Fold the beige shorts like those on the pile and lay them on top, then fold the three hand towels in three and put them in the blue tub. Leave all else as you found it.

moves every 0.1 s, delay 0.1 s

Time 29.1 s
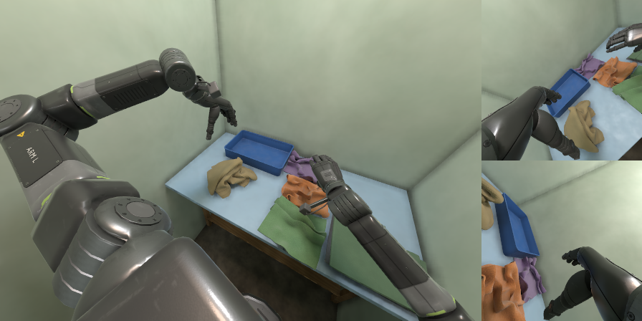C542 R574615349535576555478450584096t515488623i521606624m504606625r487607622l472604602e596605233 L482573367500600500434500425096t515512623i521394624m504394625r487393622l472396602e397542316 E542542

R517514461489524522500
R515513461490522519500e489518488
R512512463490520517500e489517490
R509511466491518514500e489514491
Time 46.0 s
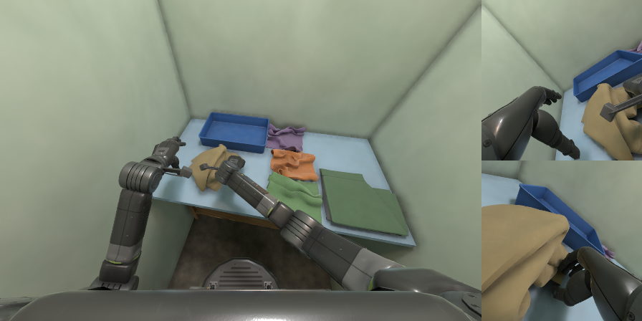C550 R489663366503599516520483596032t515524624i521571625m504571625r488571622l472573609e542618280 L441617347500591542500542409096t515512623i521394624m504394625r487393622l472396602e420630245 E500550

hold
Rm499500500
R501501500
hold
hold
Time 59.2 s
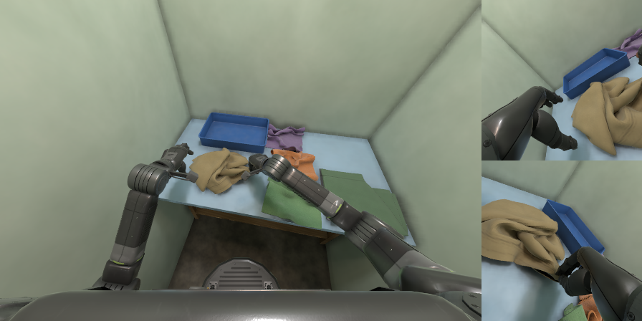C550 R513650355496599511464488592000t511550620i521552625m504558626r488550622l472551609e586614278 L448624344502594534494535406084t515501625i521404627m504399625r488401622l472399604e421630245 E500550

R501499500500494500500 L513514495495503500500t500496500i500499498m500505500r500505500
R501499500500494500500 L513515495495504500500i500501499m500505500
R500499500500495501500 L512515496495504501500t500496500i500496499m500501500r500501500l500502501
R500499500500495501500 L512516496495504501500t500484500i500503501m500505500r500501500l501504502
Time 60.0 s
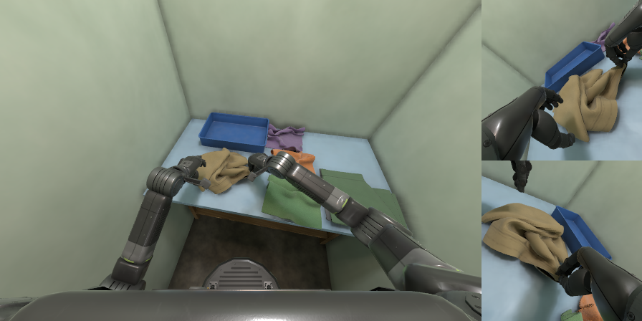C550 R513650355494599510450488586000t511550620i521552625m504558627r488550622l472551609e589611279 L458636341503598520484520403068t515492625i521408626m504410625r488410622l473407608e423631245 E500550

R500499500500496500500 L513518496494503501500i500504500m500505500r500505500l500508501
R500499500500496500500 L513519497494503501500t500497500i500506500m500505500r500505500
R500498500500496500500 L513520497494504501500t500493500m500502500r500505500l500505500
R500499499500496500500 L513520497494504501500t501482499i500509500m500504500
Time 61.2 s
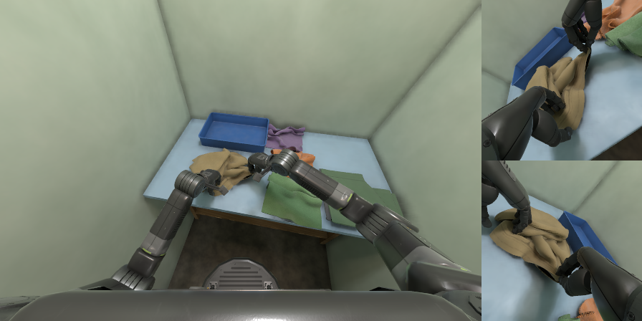C550 R513650355493599509440488579000t512550620i521552624m504558627r488550622l472551609e591608281 L470657337500600500474500403042t515479624i520424625m504422625r488426622l472423609e427631248 E500550

Li501498500l500497500
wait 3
R499499499 L499500499
hold
hold
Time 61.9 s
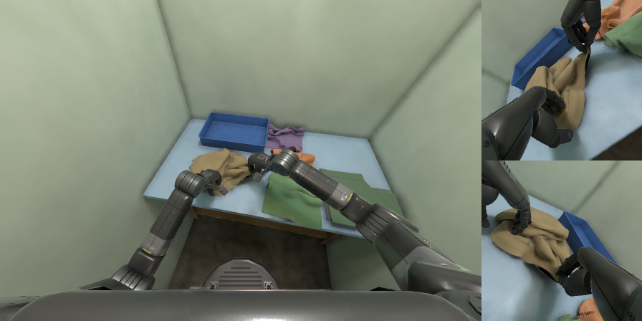C550 R513650355493599509440488579000t511550620i521552624m504558627r488550622l472551609e591608281 L470657337500600500474500404044t515482624i522423625m504424625r488423622l472421609e427631248 E500550

L499499499
hold
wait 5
L500502500
L500504500
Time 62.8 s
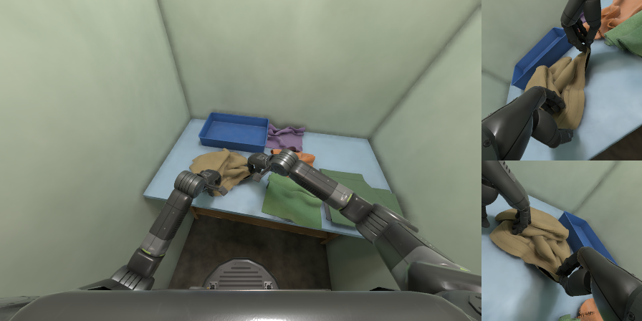C550 R513650354493599509440488579000t511550620i521552624m504558627r488550622l472551609e591608281 L470657337500600500474500404044t515482624i522423625m504424625r488423622l472421609e427631248 E500550

L500506499
L500506499
L500506499
L500505499
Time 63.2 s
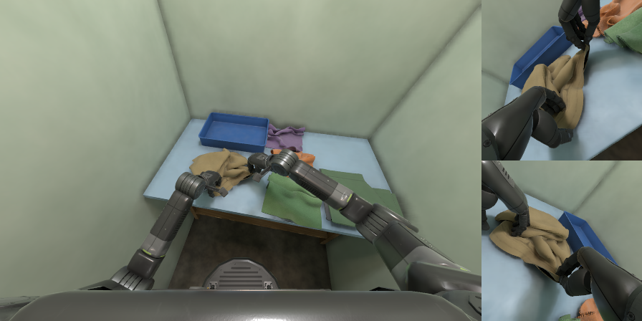C550 R513650354493599509440488579000t511550620i521552624m504558627r488550622l472551609e591608281 L470659337500600500474500404044t515482624i522423625m504424625r488423622l472421609e427631247 E500550

L500506499i499501500
L500506499499500500500
L500506499
L500506500
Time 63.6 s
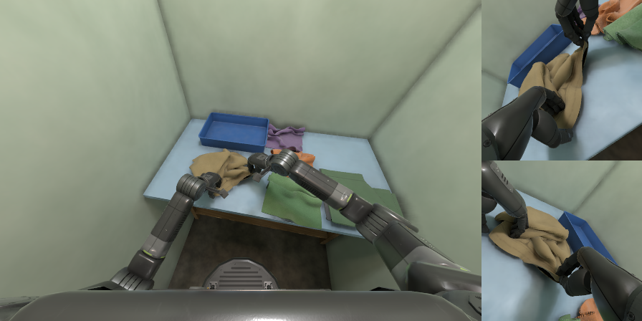C550 R513650354493599509440488579000t511550620i521552624m504558627r488550622l472551609e591608281 L470662337500600500474500404044t515482624i521423625m504424625r488423622l472421609e427632247 E500550

L500506500
L500506499m500499500
L500499499
hold
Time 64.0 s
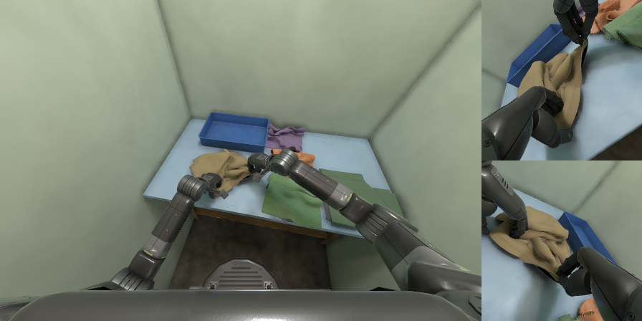C550 R513650355493599509440488579000t511550620i521552624m504558627r488550622l472551609e591608281 L470663338500600501474501404043t515482624i520424625m504425625r488423622l472421609e427632247 E500550

Li501500500m500498501
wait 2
Lm499498501
hold
L500500499501500500500
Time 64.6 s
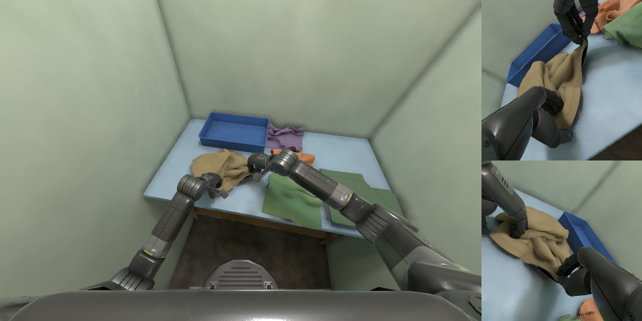C550 R513650355493599509440488579000t511550620i521552624m504558627r488550622l472551609e591608281 L470663337500600500474500404044t515482624i521424625m504424625r488423622l472421609e427632247 E500550

L500501499503500500500
L499502498504500499500
L499502498506500499500m500498500
L499502498506500499500
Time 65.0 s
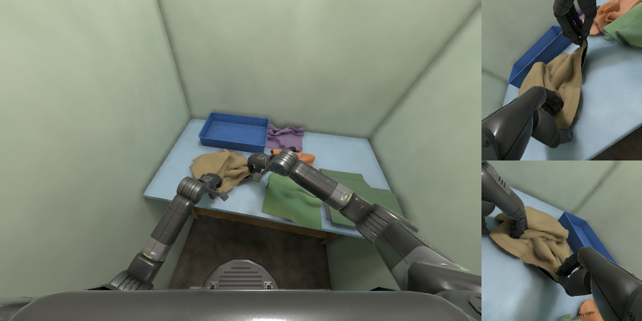C550 R513650355493599509440488579000t511550620i521552624m504558627r488550622l472551609e591608281 L470663337501600504474504404044t515482624i521424625m503424625r488423622l472421609e427632245 E500550

L500502499
L500502499501500499500m501499501
L500502500
Li499500500
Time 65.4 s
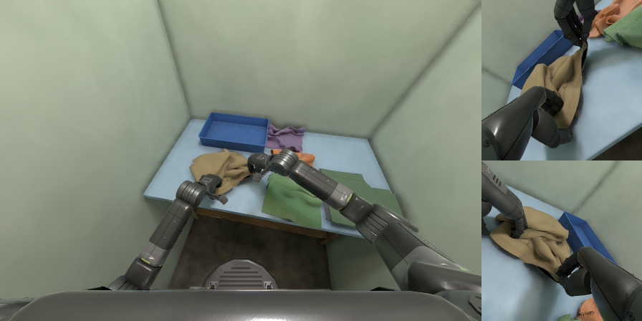C550 R513650355493599509440488579000t511550620i521552624m504558627r488550622l472551609e591608281 L470663337502600509474509404045t515483624i521424625m504423626r488423622l472421609e426632242 E500550

Lm500501500
Lt500498500i500501500r500505500l500505500
Lt501493499i500504500m500503499r500506500l500506500
Lt501486498i500507499m500505499
Lt502480496i500510498m500506498
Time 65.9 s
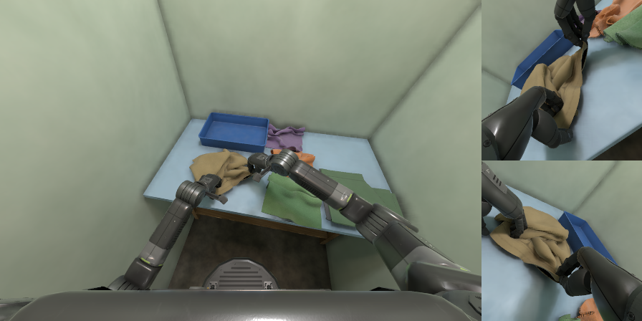C550 R513650355493599509440488579000t511550620i521552624m504558627r488550622l472551609e591608281 L470663337502600508474509404041t515480624i521425625m504425625r488428622l472426609e426632242 E500550

Lt501487498i500507499m500505499r500503500l500502500
Lt500496500r500504500l500504500
L499501499t499503502m500502501r500504500l500505500
L499502499t499504502m500502501r500504500l500505500
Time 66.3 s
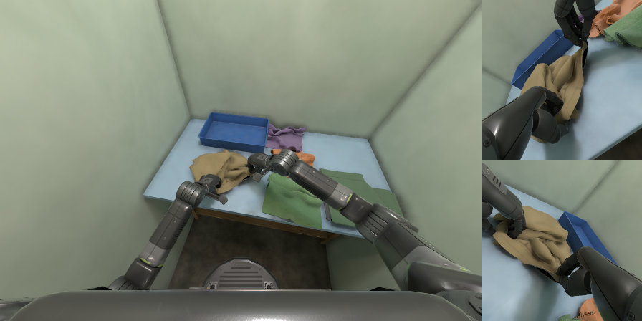C550 R513650354493599509440488579000t511550620i521552624m504558627r488550622l472551609e591608281 L470663337502600509474509404021t516466622i521432624m504430624r488432622l472429609e426632242 E500550

Lt499504501i500501501r500503500
Lm500502501r500503500l500503500
Lm500502500r500503500
Lt500502500l500502500
L499503498t500502501m500501500r500501500l501500500
Lt500504501i500498500m500499500r500497500l500496500
Lt500506501i500497500m500498500r500493500l500493500
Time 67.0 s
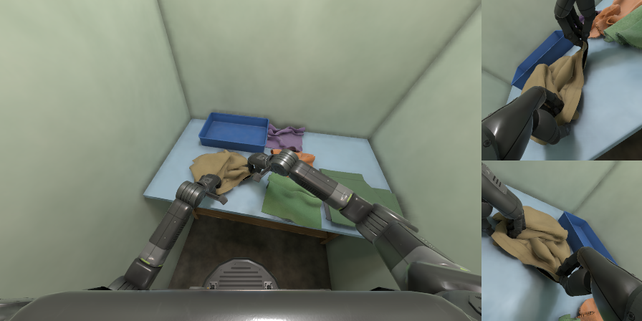C550 R513650355493599509440488579000t511550620i521552624m504558627r488550622l472551609e591608281 L470663338502600509474510404023t515471624i521433625m504432625r488436622l473435609e426632242 E500550

Lt500507501i500497500r500493500l500493500
Lt500508501i500497501m500498501r500494500
L500502499t500505501i500499500r499500500l500501500
Lt500501500r500505500l500504500
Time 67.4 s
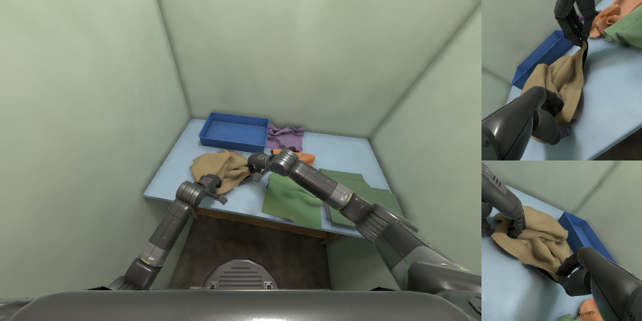C550 R513650355493599509440488579000t511550620i521552624m504558627r488550622l472551609e591608281 L470663338502600509474509404028t515473624i521430626m504429625r488429622l473428609e426632242 E500550

Lt500495499i500503499m500501499r500506500l500505500
Lt500491498i500505499m500502499
Lt501489498i500506499
Lt501484495i500509498m500504499
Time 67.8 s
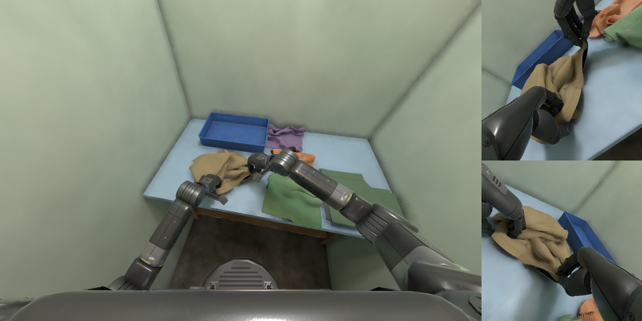C550 R513650355493599509440488579000t511550620i521552624m504558627r488550622l472551609e591608281 L470663338502600509474509404022t515468623i521432625m504431624r488434622l473432609e426632242 E500550

L499502499t502480493i500512497m500506499r500501500l500501500
Lt502485494r500502500
Lt501493498m500504500r500502500l500502500
Lt500498500i500505499m500502500r500503500l500503500
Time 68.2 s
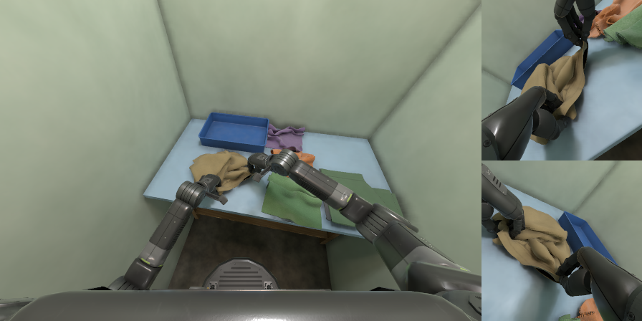C550 R513650355493599509440488579000t511550620i521552624m504558627r488550622l472551609e591608281 L470664338502600509474509404003t517455619i521438624m504435623r488436622l473434609e426632242 E500550

L499503499t500501501i500503500m500501501
Lt500498500i499505499m500502500r500503500l500503500
hold
L499502498t501487495i499510497m500505499
Lt502485493i500512497m500506499r500502500l500501500
Lt502482491i500514495m500507498l500501500
L499503499t503481490i500515495m500506498r500502500l500502500
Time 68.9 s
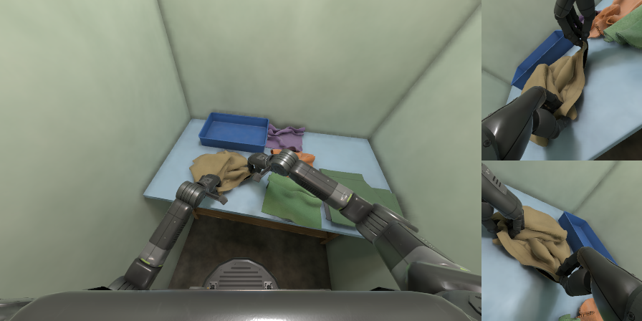C550 R513650355493599509440488579000t511550620i521552624m504558627r488550622l472551609e591608281 L470663338502600509473509404002t516455620i521439624m504438624r488439622l472438609e426632242 E500550

Lt503480490i499516494m500506498r500502500
Lr500502500l500502500
Lm501506498r500502500
Lt502480489i499517494r500502500
L499502499l500501500
Lm500506498
Lr500502499
Lt503479489
Lm500506498l500501500
hold
Li500518494
L499503499
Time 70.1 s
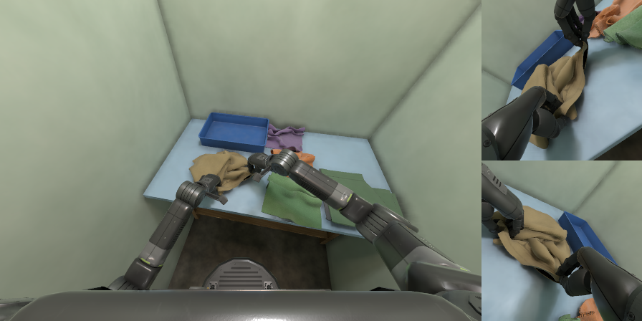C550 R513650355493599509440488579000t511550620i521552624m504558627r488550622l472551609e591608281 L470663338502600509473509404000t516455621i520439625m504441624r487442621l472441609e426632242 E500550

Lm501506498
Lm501506498r500502500l500501500
L498501499t502478489
R499498499501501500500 L497496500500501500500
R499496499502503501500 L495488503502503500500i499518493m500507498
R498493498502504502500 L492479506503505499500i499519493r500502500l500501500
R498491497503505502500 L490473508505506498500t502477488
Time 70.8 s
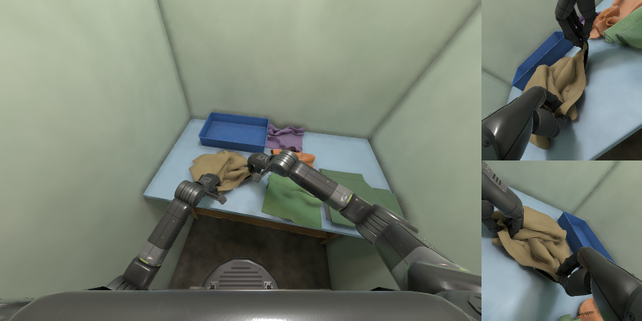C550 R513649354492599510441487580000t511550620i521552624m504558627r488550622l472551609e591609280 L469662338502599510472510405000t517454621i520439625m504441624r487444622l472442609e425632242 E500550

R497489497504505502500 L490471508505505498500
R497488498504504502500 L491471508506505498500t503477488m500507497l500501500
R497487499504504503500 L491472509505505497500i500520492r500501500
R497485499505504503500 L491472509506504497500
